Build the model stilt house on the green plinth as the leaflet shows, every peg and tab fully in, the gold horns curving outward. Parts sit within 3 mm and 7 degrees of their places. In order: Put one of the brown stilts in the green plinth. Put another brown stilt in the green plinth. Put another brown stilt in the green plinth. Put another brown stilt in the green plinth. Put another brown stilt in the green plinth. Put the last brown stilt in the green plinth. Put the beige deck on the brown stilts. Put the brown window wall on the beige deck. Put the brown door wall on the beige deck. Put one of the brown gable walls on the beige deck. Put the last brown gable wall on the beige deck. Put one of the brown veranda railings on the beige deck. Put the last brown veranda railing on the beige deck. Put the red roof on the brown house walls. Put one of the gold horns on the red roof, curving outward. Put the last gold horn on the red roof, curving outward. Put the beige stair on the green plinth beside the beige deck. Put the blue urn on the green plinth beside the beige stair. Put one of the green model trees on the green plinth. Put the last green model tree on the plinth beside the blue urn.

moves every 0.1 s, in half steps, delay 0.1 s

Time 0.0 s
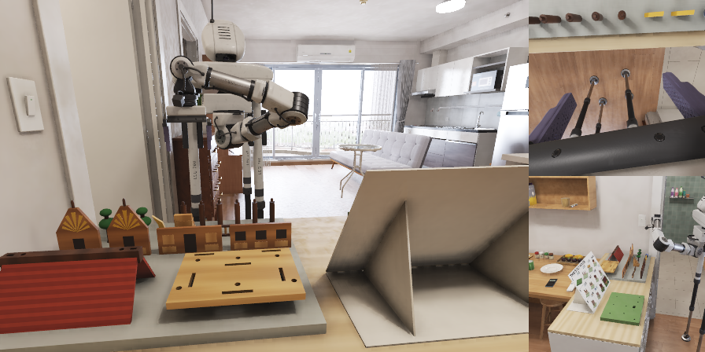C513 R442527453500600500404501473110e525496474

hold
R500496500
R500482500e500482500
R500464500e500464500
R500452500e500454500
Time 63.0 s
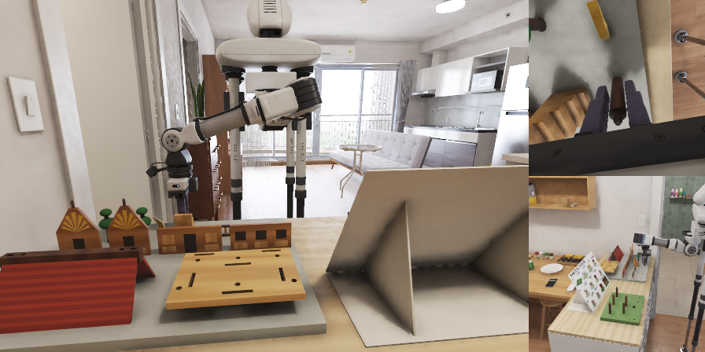C513 R441576432501600500492500600016e526489436

hold
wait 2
R500484500
R504466500
R522460501
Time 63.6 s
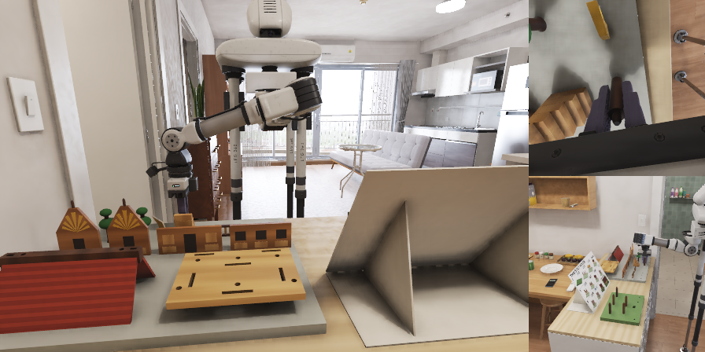C513 R441574432501600500492500600015e526488436

R548464500e547474518
R584480501e583472531
R612492501e604478544
R628498501e616484557
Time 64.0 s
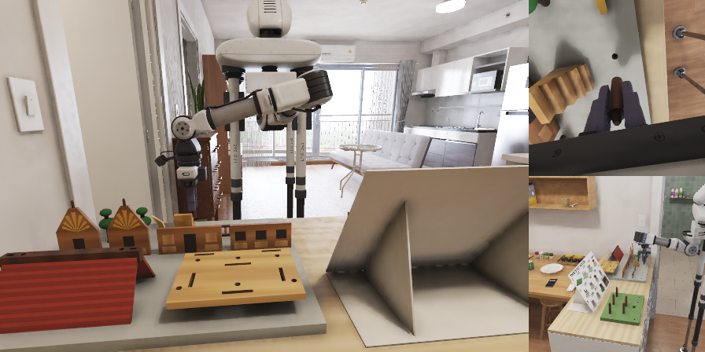C513 R450567432500600500492500600015e537483440

R630498501e615486567
R632500501e609486577
R632500501e601488584
R632500503e594490592
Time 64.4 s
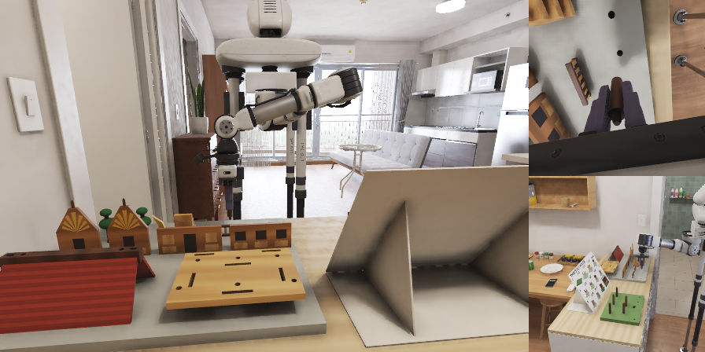C513 R481567432500600500492500600015e566479458

R630498503e586492598
R630498501e576492601
R630500501e566494603
R632500501e554492602
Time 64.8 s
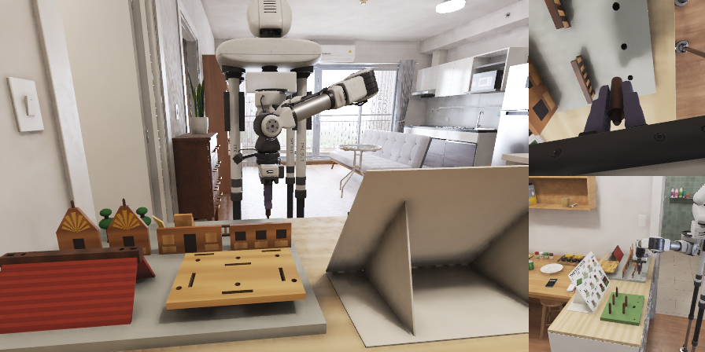C513 R509567433500600500492500600015e583478480

R632498501e544494600
R630498501e536496596
R630498501e528502587
R632498501e521504579
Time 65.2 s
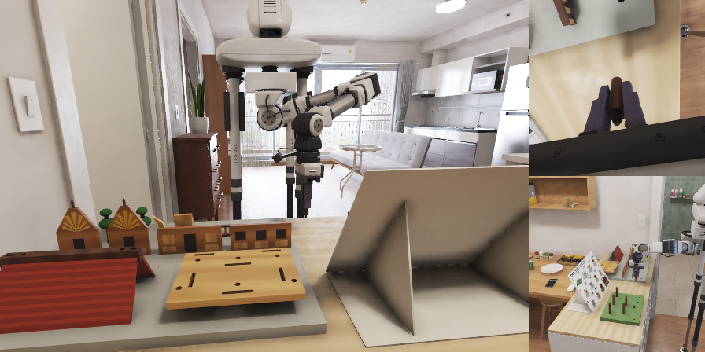C513 R537566433500600501492499600015e592478501

R632498501e517508573
R630498501e512508561
R630498501e508508550
R628498501e506510540
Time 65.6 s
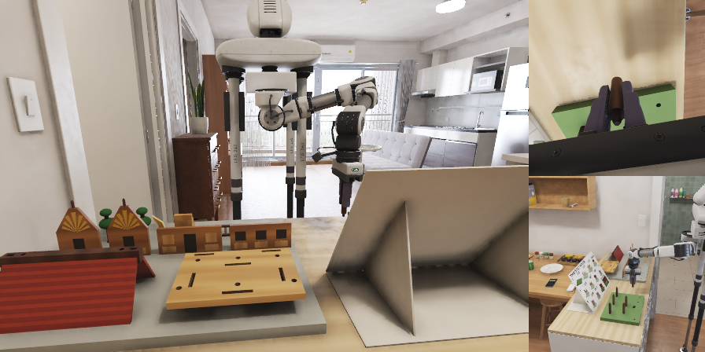C513 R561566433500600501492499600015e594479512

R618502503e507516532
R590514502e505518516
R558526500
R526520499
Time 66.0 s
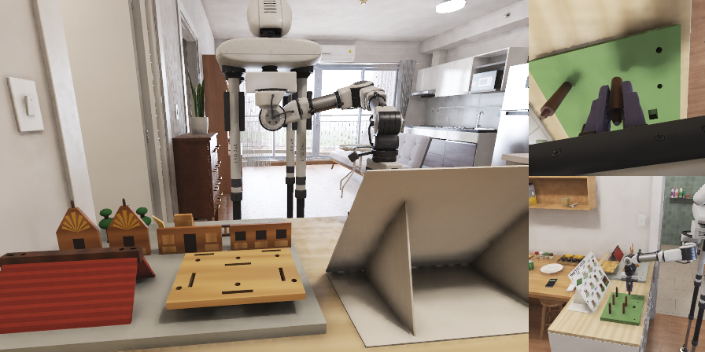C513 R585567433499600501492499600015e596482519

R508508500
hold
hold
R498500500502498500500
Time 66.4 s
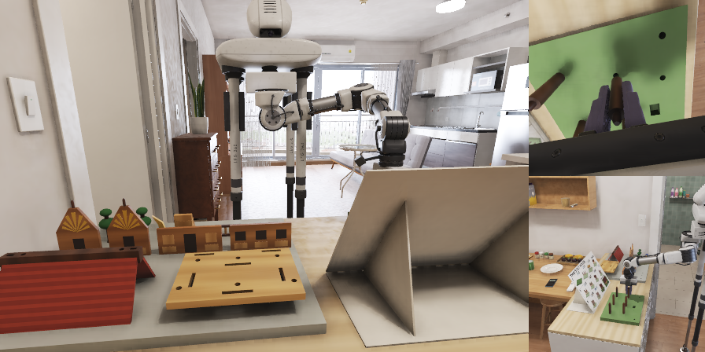C513 R589570433500600501492499600015e596484519

R498502498
R498504496
R498506498
R500508500
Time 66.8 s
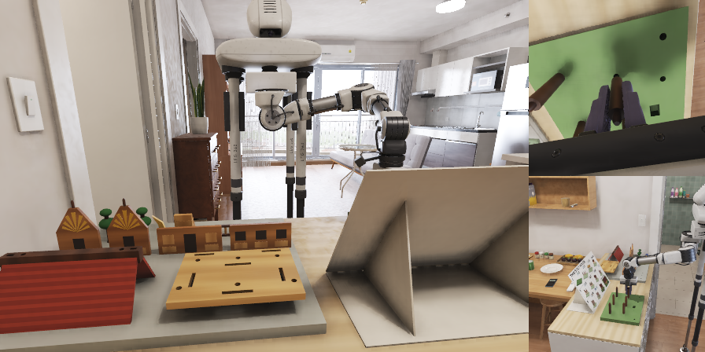C513 R588570433500600501491499600015e596484518

R500510500
R500512498
R500512498
R500512500
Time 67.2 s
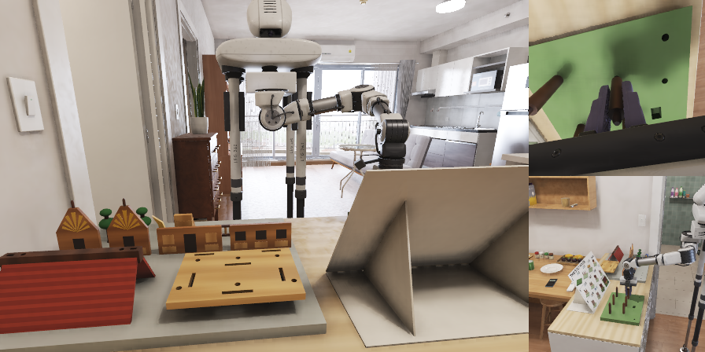C513 R588572433500600501491499600015e596485518

R500510500
R500510500
hold
hold
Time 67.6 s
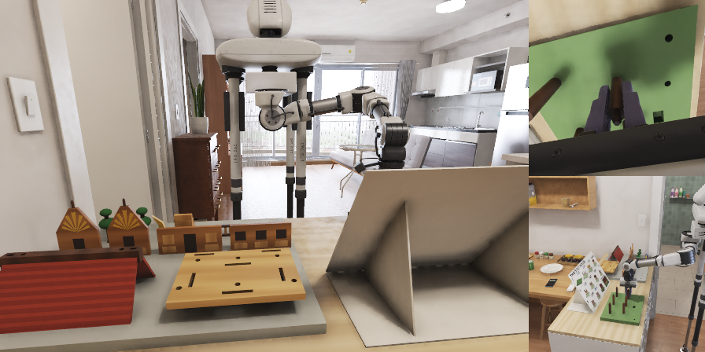C513 R588574433500600501491499600015e597487517

R500502500
hold
R500502500500500500517
hold
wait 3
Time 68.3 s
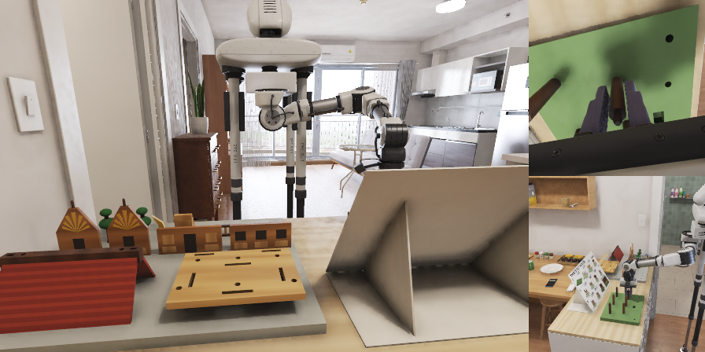C513 R588575433500600501491499600029e597487517

hold
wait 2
R500476500
R498450500e494466508
R494420498498500500500e490450512
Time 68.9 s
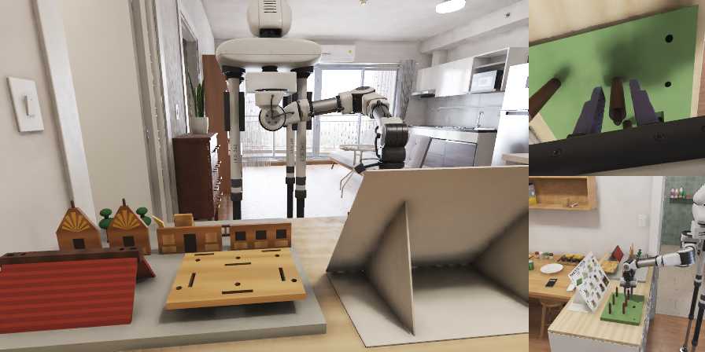C513 R588573433500600501491499600032e597486518

R484408493496500500500e488450509
R449432472488500500500e490466498
R414470450480500499500e495484482
R392492440476500497500e497498468
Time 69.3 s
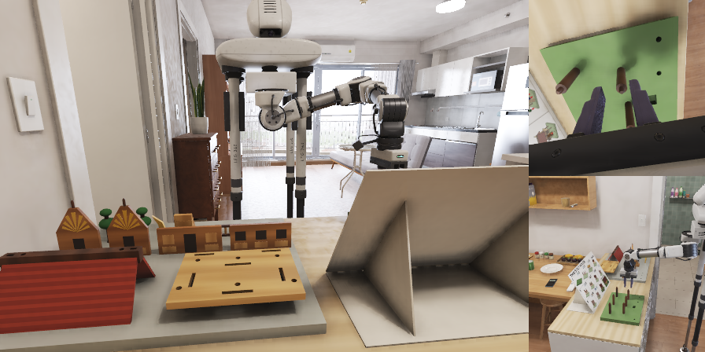C513 R584557430501600497491503600032e594477519

R388498437476500497540e496498456
R386500437474500499540e492498448
R388500437474500499540e490498442
R388500437474500497540e487500431
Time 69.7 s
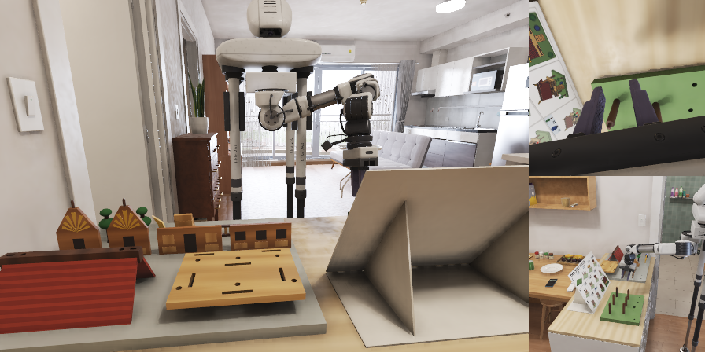C513 R560556417502598479491521597033e593476510

R388500437474500497533e483502425
R388500439474502499500e477506419
R390498439474502499500e471510415
R390498439474500499500e464514408
